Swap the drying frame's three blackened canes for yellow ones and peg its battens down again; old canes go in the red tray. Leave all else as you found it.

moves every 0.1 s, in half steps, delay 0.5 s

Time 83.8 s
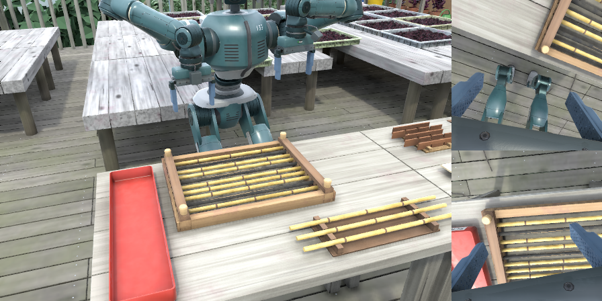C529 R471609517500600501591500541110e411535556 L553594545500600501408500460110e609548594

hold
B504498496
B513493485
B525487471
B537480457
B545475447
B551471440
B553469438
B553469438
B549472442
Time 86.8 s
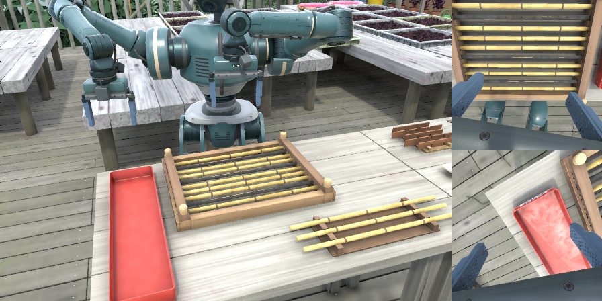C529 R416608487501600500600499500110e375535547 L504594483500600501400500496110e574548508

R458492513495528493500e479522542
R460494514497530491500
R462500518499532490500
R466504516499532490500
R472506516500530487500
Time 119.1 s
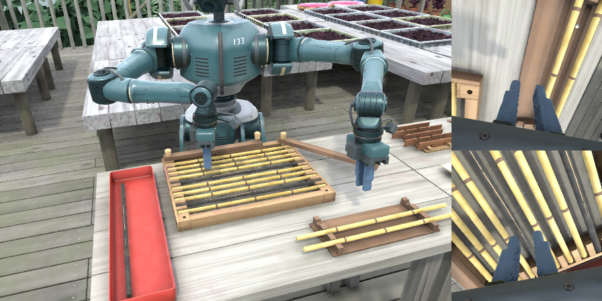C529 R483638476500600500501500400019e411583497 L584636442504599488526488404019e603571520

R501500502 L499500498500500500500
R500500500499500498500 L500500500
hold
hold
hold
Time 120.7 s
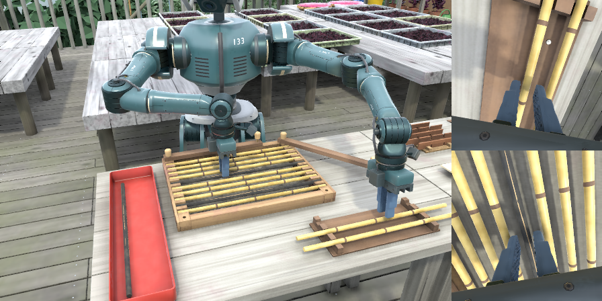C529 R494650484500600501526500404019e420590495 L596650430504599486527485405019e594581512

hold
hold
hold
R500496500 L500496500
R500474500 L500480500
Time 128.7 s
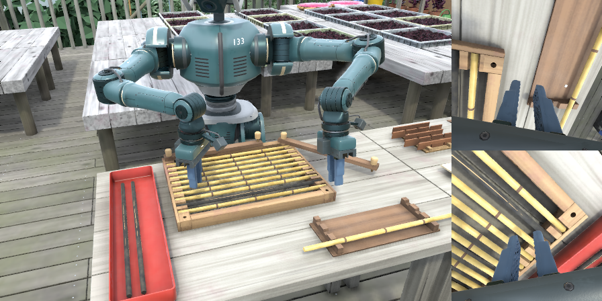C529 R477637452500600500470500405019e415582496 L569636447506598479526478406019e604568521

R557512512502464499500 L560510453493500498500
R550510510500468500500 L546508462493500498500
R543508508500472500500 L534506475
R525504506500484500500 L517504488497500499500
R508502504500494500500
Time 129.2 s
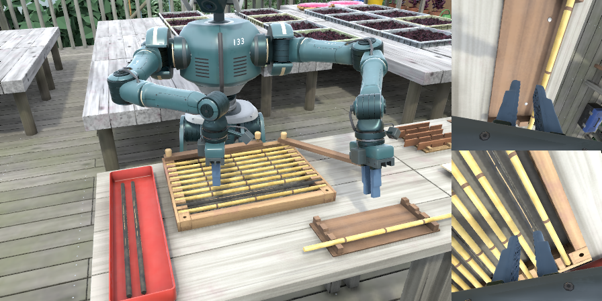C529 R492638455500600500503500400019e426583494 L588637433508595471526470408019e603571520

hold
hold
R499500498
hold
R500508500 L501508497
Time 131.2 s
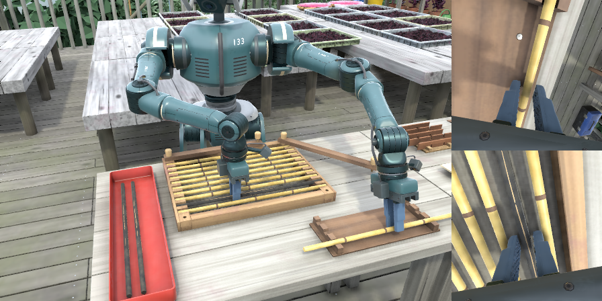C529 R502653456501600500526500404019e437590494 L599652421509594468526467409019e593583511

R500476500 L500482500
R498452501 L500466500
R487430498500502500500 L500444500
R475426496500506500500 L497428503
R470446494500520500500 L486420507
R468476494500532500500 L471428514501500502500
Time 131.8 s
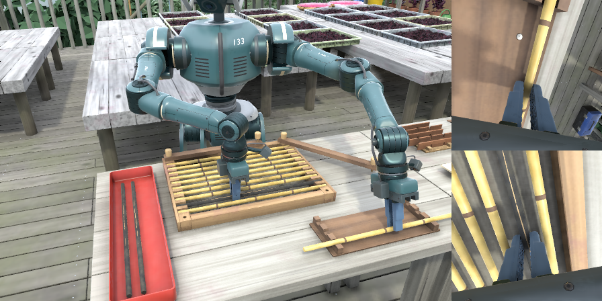C529 R502653456501600500527500404010e437590494 L599652421509594468526467409011e593583511

R461494493502538499500 L449450524505500502500
R454498491502538499500 L434472534510500505500e504468505
R450500490500538500500 L423488540512500504500
R450500490500538500500 L421496541510502505500
R450500490500538500500 L420502539510502505500
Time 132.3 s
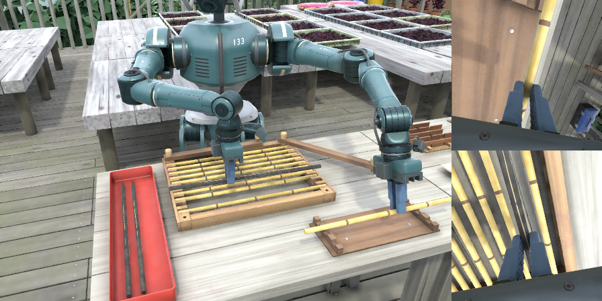C529 R498638455501600499520499402010e433582493 L597637421509594468526467409011e596575513

R450500490500538500500 L422502538510500505500
R450500490500538500500 L420500539508500506500
R450500490500538500500 L421500541508500506500
R448500491500538500500 L421500541510502505500
R448500491500538500500 L423500540510502503500
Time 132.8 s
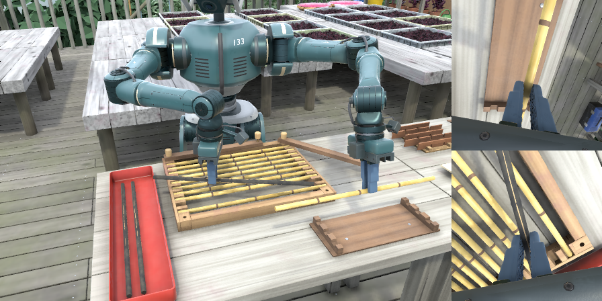C529 R486637453501600500485500401010e423582494 L580630430506597475526474407011e598568516

R450502490500536500500e469490509 L422500538510500503500
R452500490501538502500e474494509 L421502541510500505500
R456500490500538500500e475498509 L421502541510502505500
R459502491500538500500 L421506541510502505500
R452504491500538500500 L422514538508500506500
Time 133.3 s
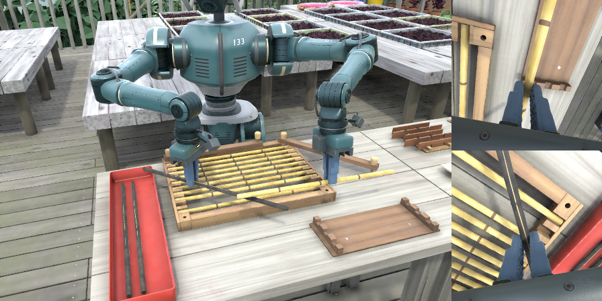C529 R473637450501600500451500413010e413582496 L559630441502599483527483405011e596566514

R443504488500538500500 L428524536508500504500
R440506487500538500500 L434534534507500502500
R445508490500536500500 L439538530505502502500
R451510492500534500500 L453534523505502502500
R457508492500532500500 L468524518503500503500
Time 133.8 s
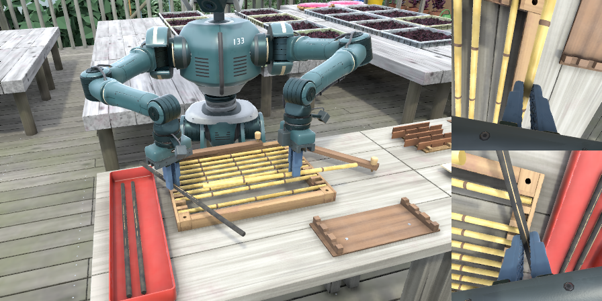C529 R461637448500600500426500432010e405581499 L541630451499600491526491404011e590565510

R475504494500518500500 L486512509
R493500498500506500500 L496504501
hold
hold
R500506500 L498504501
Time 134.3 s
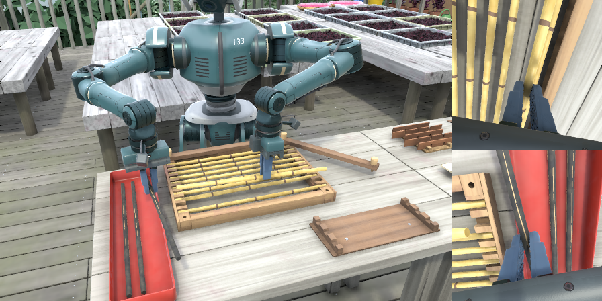C529 R446639445500600500407500464010e397582503 L522638460497600498525499403011e582568506

R500514500 L499510503
R500520500 L499524503e495502498
R500522500 L500536500e492510494
R500524500 L500534500
R500526500 L500526500
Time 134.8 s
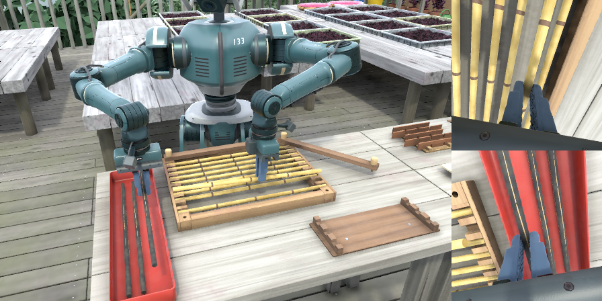C529 R443639444500600500404500473010e396583504 L520640461496600498526500403011e581569505

R500530500 L500518500
R499532498 L503510501
R500528500 L507504502
R500524500 L511502502
R500522500 L510502503
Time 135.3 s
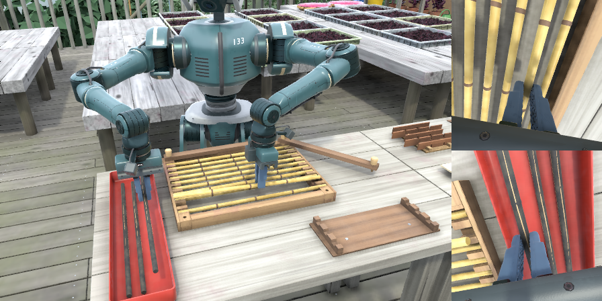C529 R443644445500600500404500472010e396585504 L519646461496600499526500403011e580571505

R500522500 L507504502501500497500
R500516500 L504508501
R500512500 L503512501502500495500
R500510500 L503512501502500495500
R500508500500500500510 L500508500501500496510
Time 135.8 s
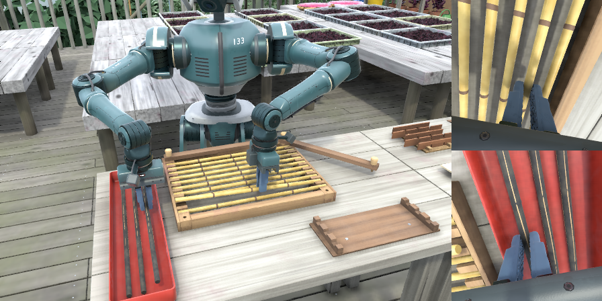C529 R443652444501600500404500472010e397588504 L521649462496600498526499403011e581573505

R500502500500500500509 L500504500499500498508
R500500500
L500500500500500500500
R500496500 L500498500
R500476500 L500486500
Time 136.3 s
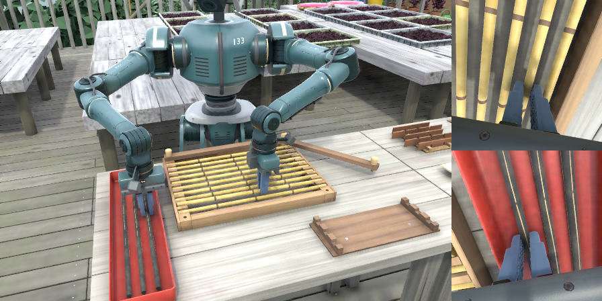C529 R443656444500600500404500472010e397590504 L521651462499600500526500403011e580573504

R500448500 L500468500
R501418502 L501448502
R503404503500500500521 L505440502500500500521
R516412516500494500500 L521442505500504500500
R530436532501486502500 L538456512500510500500
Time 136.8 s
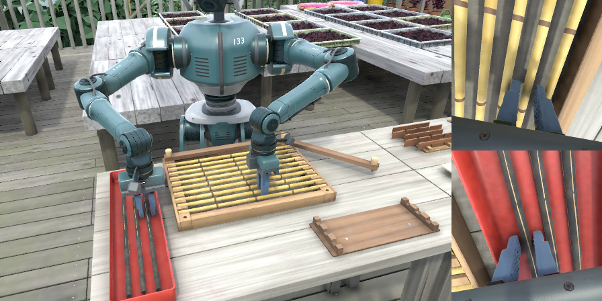C529 R442656444500600500404500472019e398590504 L522652462500600500526500403019e579573504

R546464547501474502500 L553474517500516500500
R559486560503466501500 L564488520500520500500
R566498568503462503500 L571496521502524499500
R570500571501462504500 L574498523502524499500
R570500573501460502500 L576498524500522500500
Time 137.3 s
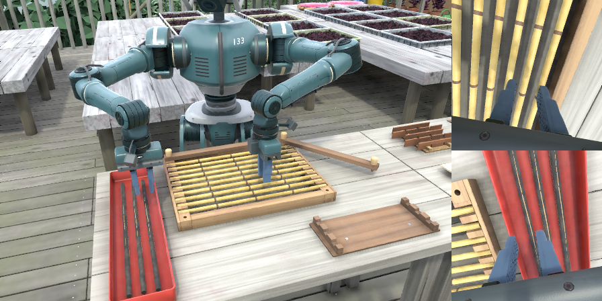C529 R444637446501600500404500471030e396582504 L523639463500600499525499403033e583567506

R568498571503462501500 L576498522500522500500e553498549
R570498571503462501500e533494484 L576498522501522497500e546498547
R570498573503462501500e540492482 L576500522501522497500e545500550
R570500571501462502500 L574500524500522500500
R570500571501462502500 L576498524500522500500
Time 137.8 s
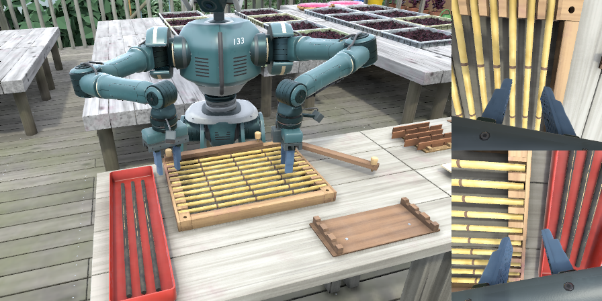C529 R459632462498600500417499444040e398580503 L540635468500600500506500400040e597566515

R570498571503462503500 L576498522500522500500
R570498571503462503500 L576498522500522500500
R570498571501462502500 L574498523502522499500
R570498571501462502500 L574496523501522497500
R570498573503462501500 L576498524499522498500
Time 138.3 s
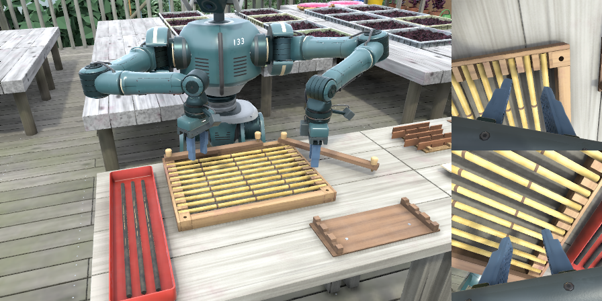C529 R478631481496600500442498418040e407579498 L560635474500600499486499401040e610567529

R570500573503462501500 L576498524500522500500
R570498571503462501500 L576498524500522500500
R570498573501460502500 L576498522499522498500
R570498573501462502500 L571500521501520497500
R567500570503464501500 L564498520502518499500
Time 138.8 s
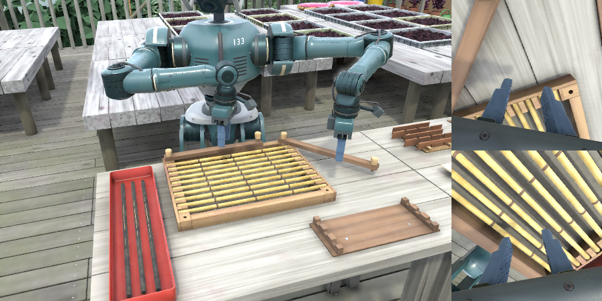C529 R496631500494600499475498403040e425579494 L581634480500600500466499406040e620570544

R556500556503470501500 L550498516500514500500
R543500544501476502500 L536498511500510500500
R524498525500486500500 L517500507500506500500
hold
R500500500
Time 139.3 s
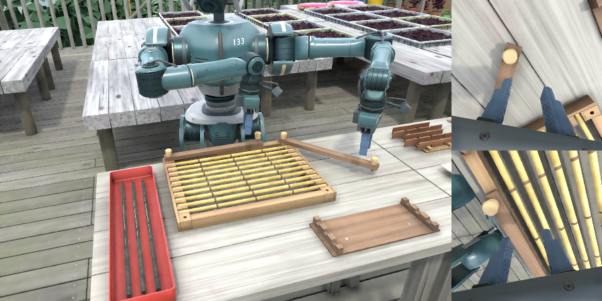C529 R515630520492600498510499401040e449578494 L601633486500600499448499415040e625574558

L499500498
R500502500 L500502500
R497514499 L500516500
R495528498 L500530500
R495538498 L502538499
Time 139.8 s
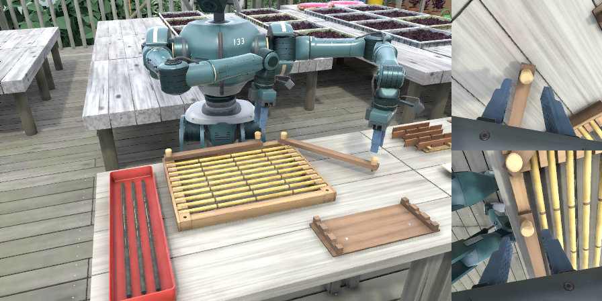C529 R524630529491600498528500404040e461577498 L609633489499600499441499419040e626575562

R497540497 L502540499
R497534497 L500536500
R497526499 L500528500
R497516499 L500516500
R500506500 L500506500
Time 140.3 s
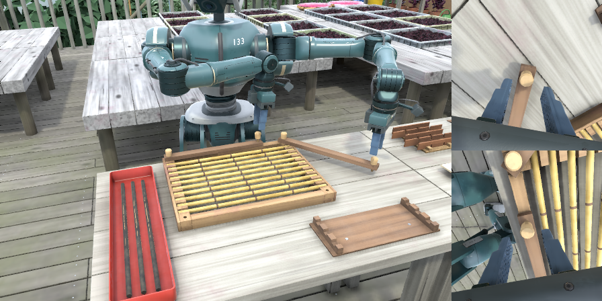C529 R523633529492600498528500404040e461579497 L609636489499600499441499419040e626575562

L500502500
R500500500500500500460 L500500500500502500460
L500500500e497494499
R500500500 Le499494496
hold
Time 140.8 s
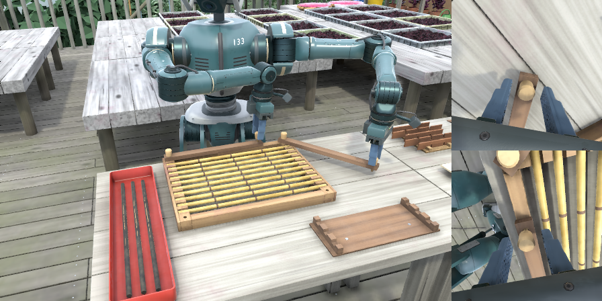C529 R523641529492600498528500404040e460583497 L609645489500600499441499419040e626577561

hold
hold
R500500500501500496500
R497502499505500483500 L500492500
R497502497509500471500 L500486500
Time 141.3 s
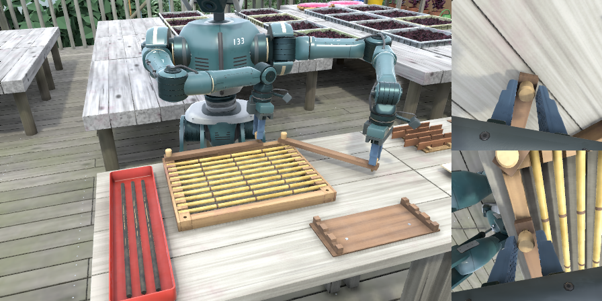C529 R523641529492600498528500404022e460583497 L609645489500600499440499420022e625576561

R497502491509502467500 L497482499
R500500481508506469500 L497482497
R505494456505516479500 L492488488500504500500
R511490430504526486500 L485494482499508498500
R511492407503534490500 L479498476499512498500
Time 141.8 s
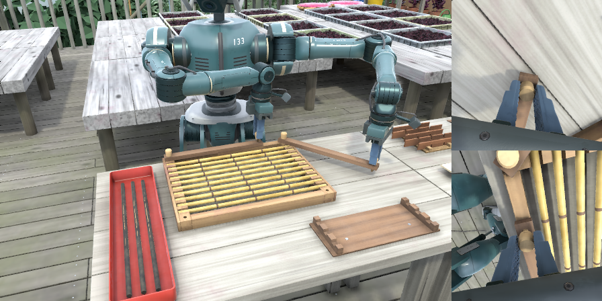C529 R523641529494600498528500404020e457583496 L609645489499600499440499420020e625576561

R507498400500538494500 L475498471500514500500
R501500396501540496500 L471498466500516500500
R494498394498540494500 L466498463500518500500
R484498395498540494500 L464500464500520500500
R478498397498540494500 L463500467500518500500
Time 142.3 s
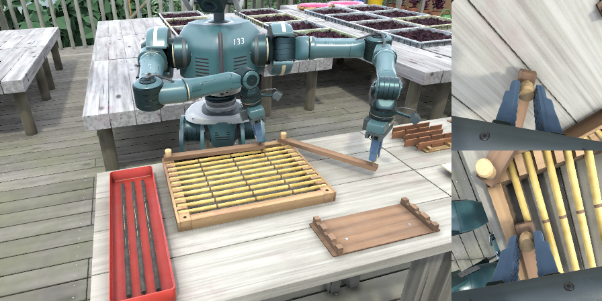C529 R524640520520598504517501401020e442588494 L607641487500600499438499421020e625575559

R472500402498540494500 L461498467500518500500e481484458
R465498402496540495500 L461498467500518500500e482488460
R457498403496540495500 L460498470500520500500e479490459
R450500407496538495500 L458500472500520500500e481496464
R443500412496538495500 L458498472500518500500e479496465
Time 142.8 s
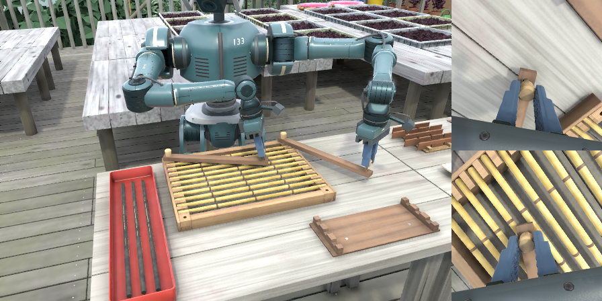C529 R524640493525597496482501402020e435588494 L599640478500600499427499432020e622573549

R440498420497538497500 L457498475500518500500
R435498423497538497500 L460498478500516500500
R430496427495538498500 L464496481498514501500
R425498433494538496500 L469498485498512501500
R426500441494536496500 L474498488500512500500
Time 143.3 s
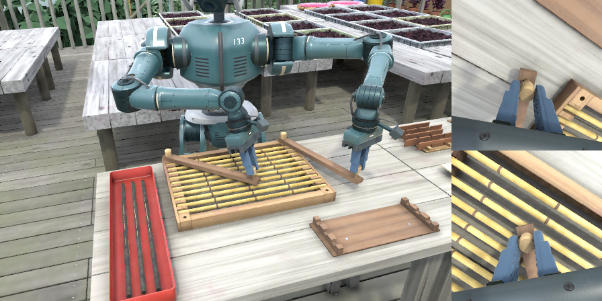C529 R514640467526595485448500414020e427588494 L588640470500600500416500446020e617571538

R441502459495528498500 L482498491500508500500
R458504472497518499500 L487498494500506500500
R478504487498510501500 L493500498
hold
hold
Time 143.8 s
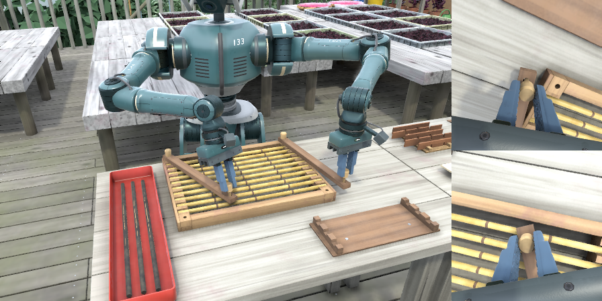C529 R496640447522594473422500438020e418588496 L578640464500600499409499458020e612570530

hold
hold
R491500493506504506500 L495498498
R478500487513512512500 L490498495499504498500
R463500479517518511500 L485498493499506498500
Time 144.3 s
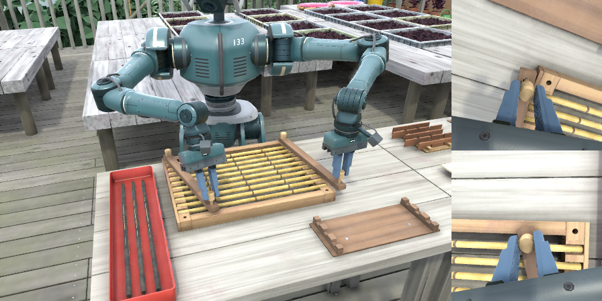C529 R487640440518593468413500451020e413589497 L575639463500600499407499463020e610570528

R453500474513520508500 L480498492498508501500
R449500476508520504500 L480498492498508501500
R455500482503518501500 L481500494500508500500
R461502486500516500500 L478502493500508500500
R470504487500514500500 L476504492500510500500
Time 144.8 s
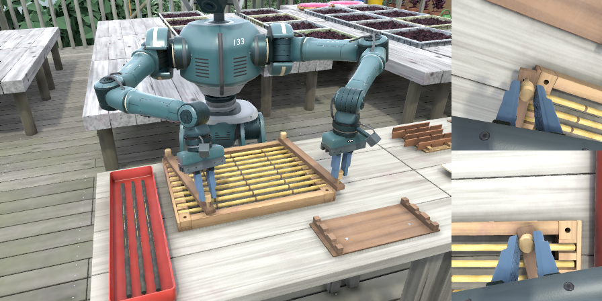C529 R484640438511596473410498456020e415587496 L574639462500600499407500464020e609570527

R478506493 L480506492500508500500
R486504496 L485504495
R492502501 L494502500
R496502501 L497502503
R501504504 L501502504
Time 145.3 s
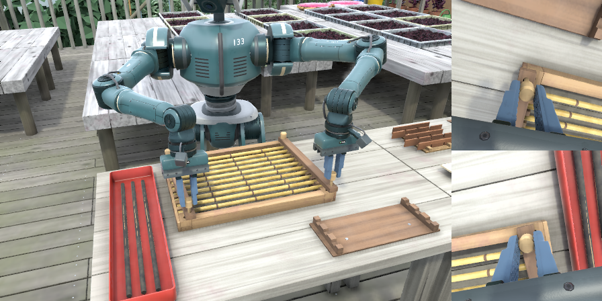C529 R472641433505597476404498471020e414586496 L568639460500600498404500471020e607570524

R506504504 L506502504
R505506502 L505504502
R502508499 L502506499
R499514498 L501514497
R502520499 L501520497
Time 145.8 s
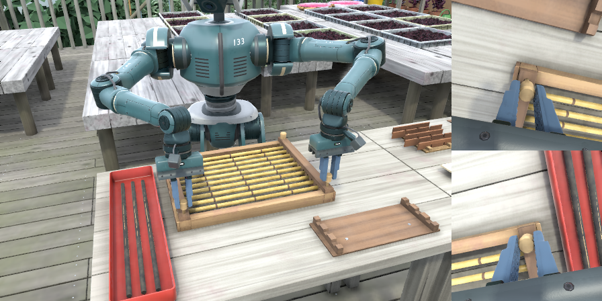C529 R470641432505597476404498473020e413587497 L566640459500600498403500474020e605570522

R502526499 L502526499
R502532499 L502528499
R500538500 L502532499
R502534499 L502530499
L502522499
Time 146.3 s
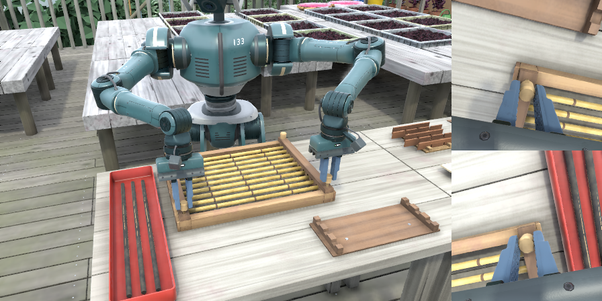C529 R470642432504597476404497473020e413587497 L566641460500600498403499474020e605570522

hold
hold
R501530502 L502526499
R503532501 L502530499
L503530501
